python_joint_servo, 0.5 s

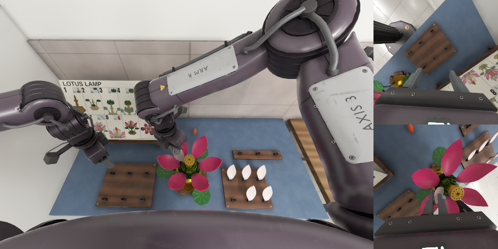R joints 113 -9 -121 93 -64 28 41, 377 45 221, -11 -17 -98, -52 -83 20, 10. L joints 124 73 -133 131 -76 0 -83, 345 300 231, 0 0 -100, 73 68 0, 70. Torso joints 832. Base. Head 0 54. Camera 128 3 741, 58 0 -81, 0 -100 0
right.servo_j([1.967, -0.158, -2.104, 1.630, -1.110, 0.493, 0.723])
right.gripper.move(0.010)
left.servo_j([2.165, 1.281, -2.325, 2.281, -1.328, 0.001, -1.450])
left.gripper.move(0.070)
torso.move(0.832)
base.move(0.000, 0.000, 0.000)
head.move(0.000, 0.946)

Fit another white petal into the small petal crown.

right.servo_j([1.983, -0.151, -2.092, 1.636, -1.118, 0.502, 0.722])
right.gripper.move(0.024)
left.servo_j([2.166, 1.282, -2.325, 2.283, -1.329, 0.001, -1.450])
head.move(0.002, 0.946)
